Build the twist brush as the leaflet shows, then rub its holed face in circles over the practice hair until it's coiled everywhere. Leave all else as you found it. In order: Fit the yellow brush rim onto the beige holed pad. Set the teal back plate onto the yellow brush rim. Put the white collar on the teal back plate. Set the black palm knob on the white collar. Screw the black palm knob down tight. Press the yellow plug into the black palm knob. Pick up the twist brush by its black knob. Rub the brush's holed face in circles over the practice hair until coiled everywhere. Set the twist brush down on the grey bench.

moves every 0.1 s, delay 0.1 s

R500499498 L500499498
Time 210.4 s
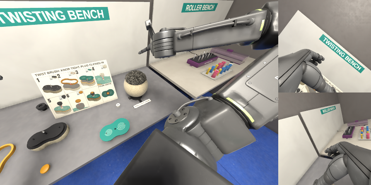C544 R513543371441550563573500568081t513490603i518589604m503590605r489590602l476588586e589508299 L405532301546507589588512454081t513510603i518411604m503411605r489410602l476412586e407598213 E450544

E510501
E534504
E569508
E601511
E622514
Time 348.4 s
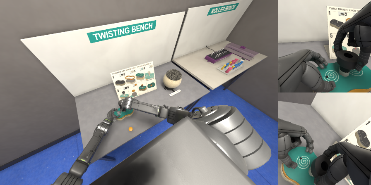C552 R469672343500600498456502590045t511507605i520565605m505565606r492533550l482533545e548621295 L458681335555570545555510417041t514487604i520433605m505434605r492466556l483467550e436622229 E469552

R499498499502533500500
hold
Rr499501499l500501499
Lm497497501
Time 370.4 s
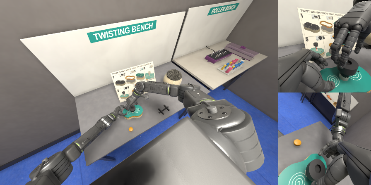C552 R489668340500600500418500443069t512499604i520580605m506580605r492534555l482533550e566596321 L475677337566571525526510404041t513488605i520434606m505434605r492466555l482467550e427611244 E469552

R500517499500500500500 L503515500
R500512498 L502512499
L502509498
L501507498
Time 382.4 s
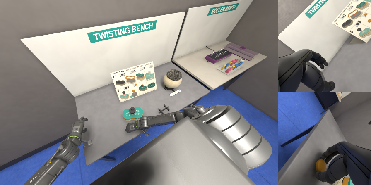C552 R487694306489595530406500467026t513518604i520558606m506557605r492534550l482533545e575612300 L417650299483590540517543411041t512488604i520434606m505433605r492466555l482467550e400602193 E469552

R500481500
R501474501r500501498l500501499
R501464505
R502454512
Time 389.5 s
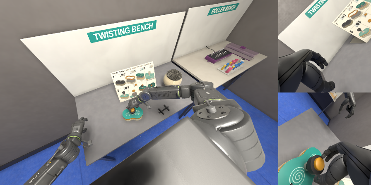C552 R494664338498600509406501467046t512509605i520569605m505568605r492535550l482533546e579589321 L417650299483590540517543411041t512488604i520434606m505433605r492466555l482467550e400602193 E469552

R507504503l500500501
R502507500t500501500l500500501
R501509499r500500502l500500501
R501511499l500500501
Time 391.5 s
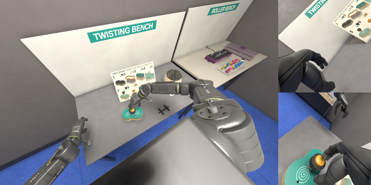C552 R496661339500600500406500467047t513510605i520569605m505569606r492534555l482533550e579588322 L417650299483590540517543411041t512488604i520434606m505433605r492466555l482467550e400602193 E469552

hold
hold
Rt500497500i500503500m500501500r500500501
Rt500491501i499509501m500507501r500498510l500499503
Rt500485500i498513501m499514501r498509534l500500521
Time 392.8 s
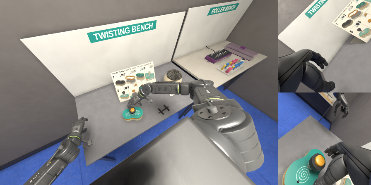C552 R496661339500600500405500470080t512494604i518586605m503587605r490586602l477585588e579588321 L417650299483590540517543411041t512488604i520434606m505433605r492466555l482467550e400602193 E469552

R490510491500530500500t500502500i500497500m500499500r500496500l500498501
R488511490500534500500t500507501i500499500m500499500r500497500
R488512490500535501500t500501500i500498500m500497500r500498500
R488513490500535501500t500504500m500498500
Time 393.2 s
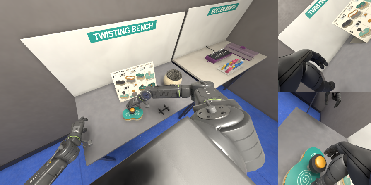C552 R492665336501600499400501502072t512499605i518583605m503584605r490582602l477582589e580590319 L417650299483590540517543411041t512488604i520434606m505433605r492466555l482467550e400602193 E469552

R491514492500536501500t500498500m500498500
R493515495501535501500
R496511497501526500500
R498506499501516500500
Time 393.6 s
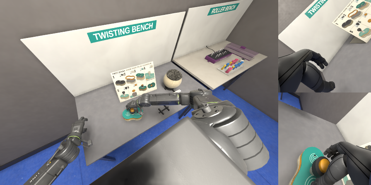C552 R489670335500600499408500540072t512497605i518581605m503582605r490582602l477582589e580599312 L417650299483590540517543411041t512488604i520434606m505433605r492466555l482467550e400602193 E469552

hold
hold
hold
R501500499
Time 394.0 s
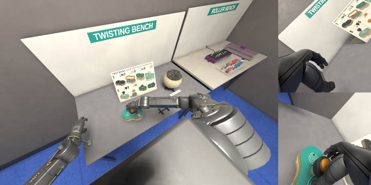C552 R489670335500600500410500543072t512497605i518581605m503582605r490582602l477582589e580601311 L417650299483590540517543411041t512488604i520434606m505433605r492466555l482467550e400602193 E469552

R501501499
R501507499
R502515499
R502521499
R501523499
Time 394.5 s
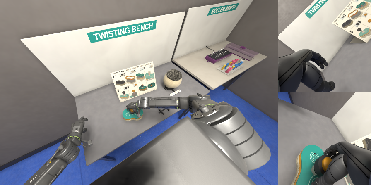C552 R490674335500600500410500543072t512497605i518581605m503582605r490582602l477582589e579602310 L417650299483590540517543411041t512488604i520434606m505433605r492466555l482467550e400602193 E469552

R501521499501500500500
R500518499
R500513498
R500509499
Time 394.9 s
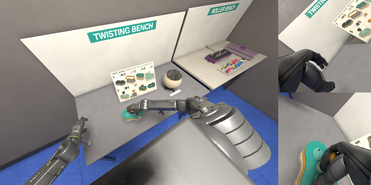C552 R490680335500600500410500543072t512497605i518581605m503582605r490582602l477582589e577605308 L417650299483590540517543411041t512488604i520434606m505433605r492466555l482467550e400602193 E469552

R501505499
hold
hold
hold
Rt500503500m500494500r500495500l500495502
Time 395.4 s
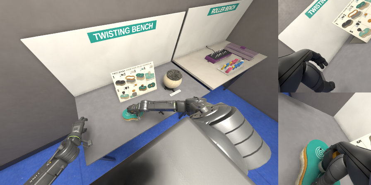C552 R490681335500600500410500543073t512497605i518582605m503582605r490582602l477582589e576605308 L417650299483590540517543411041t512488604i520434606m505433605r492466555l482467550e400602193 E469552

R500501499
Rr500495500l500495502
Rt500503500m500494501r500495500l500495501
R501501499r500495500l500495500
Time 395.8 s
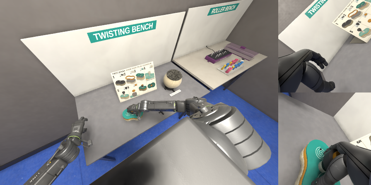C552 R489681335500600501410499543067t512500605i518582605m503578605r490576602l477574592e576605308 L417650299483590540517543411041t512488604i520434606m505433605r492466555l482467550e400602193 E469552

Rt500503500r500495500l500496500
Rt500503500m500495500r500495500l499500499
Rr500495500l499502498
Rt500503500m500495500r500495500
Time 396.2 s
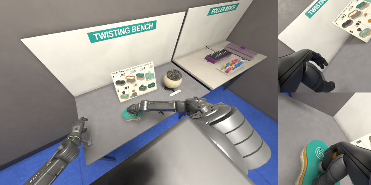C552 R490681335500600501410499543063t512503605i518582605m503575605r490570602l477569593e576605308 L417650299483590540517543411041t512488604i520434606m505433605r492466555l482467550e400602193 E469552

Rm500495500r500495500
Rm500495500r500495500l500498499
Rt500503500m500495500r500495500l500495500
Rm500495501r500495500l500494500
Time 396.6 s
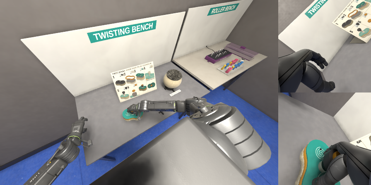C552 R490681335500600500410500543060t512504605i518582605m503571605r490564602l477568591e576605308 L417650299483590540517543411041t512488604i520434606m505433605r492466555l482467550e400602193 E469552

Rt500503500r500495500l500494500
Rt500503500m500495500r500495500l500495500
Rt500504500m500495500r500495500l500495500
Rm500495500r500495500l500495500
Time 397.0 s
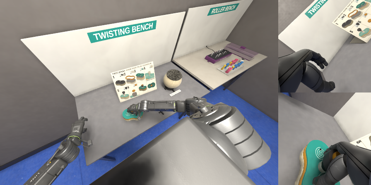C552 R490681335500600501410500543056t512506605i518582605m503567605r490558602l477561592e576605308 L417650299483590540517543411041t512488604i520434606m505433605r492466555l482467550e400602193 E469552

Rt500504500m500501500r500495500l500495500
Rt500504500r500495500l500495500
Rt500504500r500495500l500495500
Rt500505500r499500500l500495500
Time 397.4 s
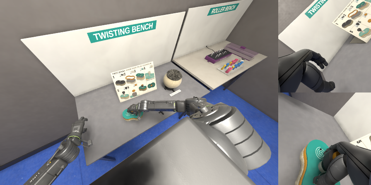C552 R490681335500600500410500543054t512508605i518582605m503567605r490553602l477555592e576605308 L417650299483590540517543411041t512488604i520434606m505433605r492466555l482467550e400602193 E469552

Rr500501500l500495500
Rt500505500l500495500
Rt500506500l500495500
Rl500495500
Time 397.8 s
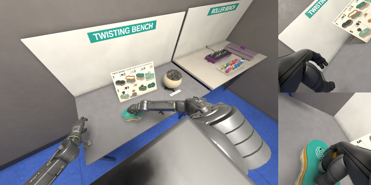C552 R490681335500600500410500543052t512510605i518582605m503567605r490554603l476549592e576605308 L417650299483590540517543411041t512488604i520434606m505433605r492466555l482467550e400602193 E469552

Rt500506500l500495500
Rt500506500
hold
Rt500506500
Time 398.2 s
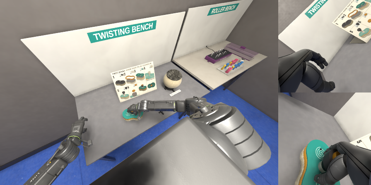C552 R490681335500600500410500543049t512513605i518582605m503568605r490554603l476544592e576605308 L417650299483590540517543411041t512488604i520434606m505433605r492466555l482467550e400602193 E469552

Rt501507500
hold
Rt501508499
hold
Rt500507499
Rt500506500
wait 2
Rt500506500
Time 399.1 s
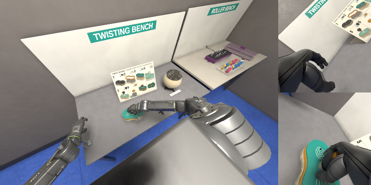C552 R490681335500600500410500543043t512519605i518582605m503568605r490554603l476544592e576605308 L417650299483590540517543411041t512488604i520434606m505433605r492466555l482467550e400602193 E469552

hold
Rt500507499
Rt500507499
Rt500507499
hold
Rt501509498i500496501m500498500r500515500l499517502
Rt503523491i499486501m500493499l501528500
Rt505536481i499478500m500489497
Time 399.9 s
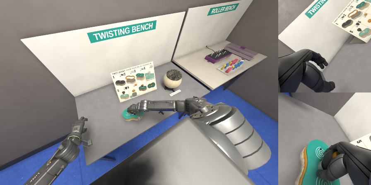C552 R490681335500600500410500543037t513524604i518580606m503567605r489561603l475551593e576605308 L417650299483590540517543411041t512488604i520434606m505433605r492466555l482467550e400602194 E469552

Rt504532483i499480499m500489497
Rt503530484i500481499m501490498r500497499l501503499
Rt502530484r500494499
Rt502531483i500487500m501490499
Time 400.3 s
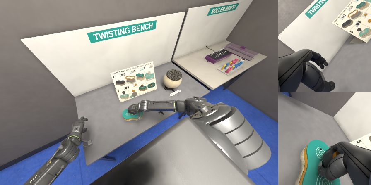C552 R489681335499600500410499543023t515530602i517569606m503563603r490567602l477571592e576605308 L417650299483590540517543411041t512488604i520434606m505433605r492466555l482467550e400602193 E469552

Ri500489499r500503500
hold
hold
R501495499t501531483i500492500m500490497r500499500
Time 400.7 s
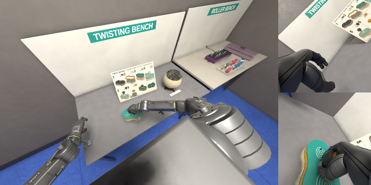C552 R490681335500600500410500543021t515530602i518566605m504563604r489568602l477570592e576605308 L417650299483590540517543411041t512488604i520434606m505433605r492466555l482467550e400602193 E469552

R501487498i500494500r500495500
R505477493
R510470484t500527486i500497500m500491498r500501500
R519468469t499521491i500502501m500493499r500504500
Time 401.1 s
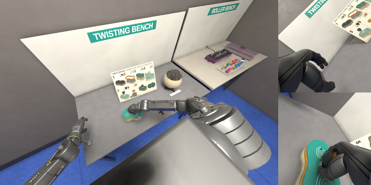C552 R491676333500600500410500543021t514530602i518565605m503563604r490564602l477570592e580603308 L417650299483590540517543411041t512488604i520434606m505433605r492466555l482467550e400602193 E469552

R527471455t499524489i500500501
R534477444t500528486i500496501m501491498
R537483439t501531483i500492500m501490497r500496500e540482478
R538488438e537482477
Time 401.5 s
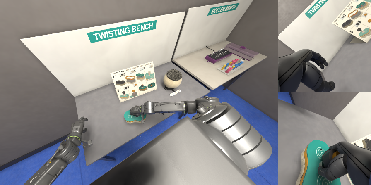C552 R500669318500600501410499543022t513530602i518566606m503563604r489568602l477570592e592599302 L417650299483590540517543411041t512488604i520434606m505433605r492466555l482467550e400602193 E469552

R535493442t502530484r500497500e532483478
R525496457i500493500r500503500
hold
hold
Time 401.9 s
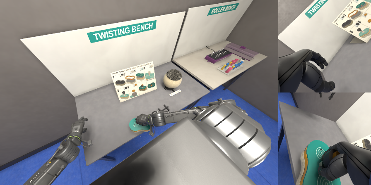C552 R508667304500600501410499543021t513530602i518566606m503562604r489566602l477570592e600595297 L417650299483590540517543411041t512488604i520434606m505433605r492466555l482467550e400602193 E469552

R502499497t501530484m500491498r500499500
Rr500496500
hold
Rr500502500
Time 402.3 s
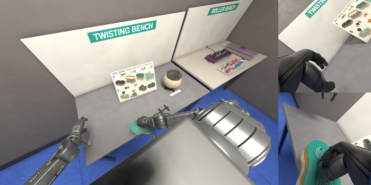C552 R509667303500600500410500543021t513530602i518566606m503563604r489565602l477570592e600594296 L417650299483590540517543411041t512488604i520434606m505433605r492466555l482467550e400602193 E469552

hold
B500499500
Rt501530485r500499500 B500498500
Rr500496500 B500496500
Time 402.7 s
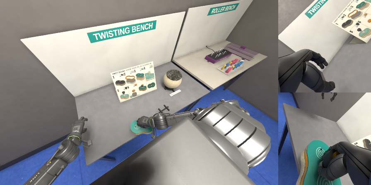C552 R510667303500600500410500543021t513530602i518566606m503563604r489568602l477570592e600594297 L417650299483590540517543411041t512488604i520434606m505433605r492466555l482467550e400602193 E469552

B500494500
Rm501490498r500502500 B500493500
B500492500
B500491500
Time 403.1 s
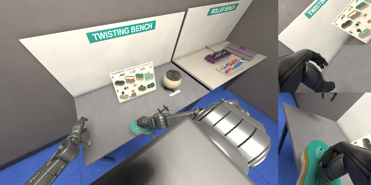C552 R509667303500600500410500543022t513530602i518566606m503563604r489566602l477570592e601594297 L417650299483590540517543411041t512488604i520434606m505433605r492466555l482467550e400602193 E469552

Rr500499500 B500490500
Rt501529485r500496500 B500489499
B500489499
Rr500502500 B500489500
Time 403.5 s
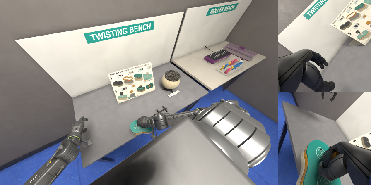C552 R510667303500600500410500543022t513530602i518566606m503563604r489565602l477570592e601594297 L417650299483590540517543411041t512488604i520434606m505433605r492466555l482467550e401602194 E469552

B500490500
B500490500
Rr500499500 B500491500
Rt500529486r500496500 B500492500
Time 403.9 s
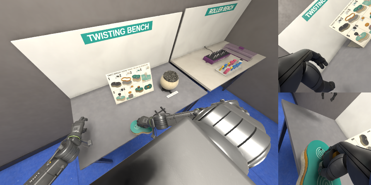C552 R509667303500600500410500543022t513530602i518566606m503563604r489568602l477570592e600594297 L417650299483590540517543411041t512488604i520434606m505433605r492466555l482467550e400602193 E469552

B499493500
Rr500502500 B499495500
B500496500
hold
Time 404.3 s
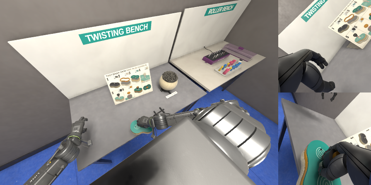C552 R509667303500600500410500543022t513530603i518566606m503563604r489566602l477570592e600594296 L417650299483590540517543411041t512488604i520434606m505433605r492466555l482467550e400602193 E469552

Rr500499500
Rr500496500 B500499500
B500497500
Ri500493499r500502500 B500495500
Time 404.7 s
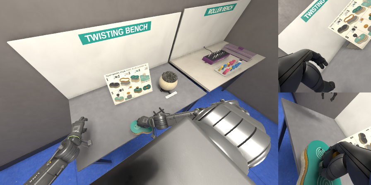C552 R510667303500600500410500543022t512530603i518566606m503563604r489566602l477570592e601594297 L417650299483590540517543411041t512488604i520434606m505433605r492466555l482467550e401602193 E469552

B500493499
B500492499
Rt501528486r500499500 B500491500
Ri499496500r500496500 B500490500
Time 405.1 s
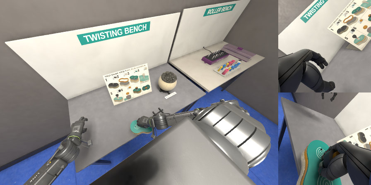C552 R509667303500600500410500543020t512530602i518564605m503563604r489568602l477570592e600594297 L417650299483590540517543411041t512488604i520434606m505433605r492466555l482467550e400602193 E469552

B500489500
Rr500502500 B500489500
B499489500
B499490500
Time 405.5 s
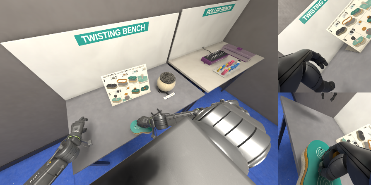C552 R509667303500600500410500543021t512530602i518564605m503563604r489566602l477570592e601594297 L417650299483590540517543411041t512488604i520434606m505433605r492466555l482467550e401602193 E469552

Ri500495500r500499500 B500490499
Rr500496499 B500491500
B500492500
Rr500501500 B500494500
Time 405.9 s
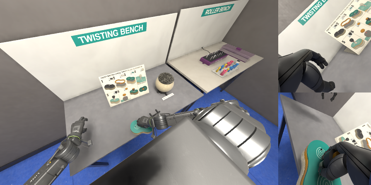C552 R509667303500600500410500543021t512530602i518564605m503563604r489565602l477570592e600594297 L417650299483590540517543411041t512488604i520434606m505433605r492466555l482467550e400602193 E469552

B500495499
B500496500
hold
Rr500499500
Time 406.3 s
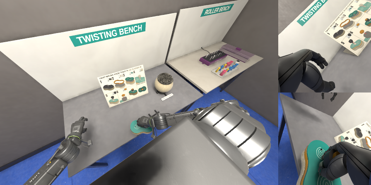C552 R509667303500600500410500543021t512530602i518564605m503563604r489567602l477570592e600594296 L417650299483590540517543411041t512488604i520434606m505433605r492466555l482467550e400602193 E469552

B500499500
B500497500
Rr500501500 B500494500
B500493499
